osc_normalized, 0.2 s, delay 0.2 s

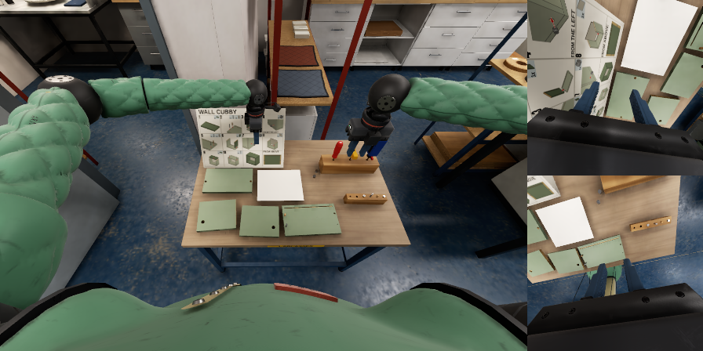R 578 -301 362, 0 0 -100, 0 -100 0, 30. L 784 30 233, 0 0 -100, -100 0 0, 56. Base. Head 0 54. Camera 138 0 857, 57 0 -82, 0 -100 0

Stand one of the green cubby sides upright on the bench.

[0.000, 0.010, 0.002, 0.000, 0.000, 0.000, 0.45, 0.000, 0.009, -0.001, 0.000, 0.000, 0.000, -0.01, 0.000, 0.180, 0.000, 0.000, 0.000]
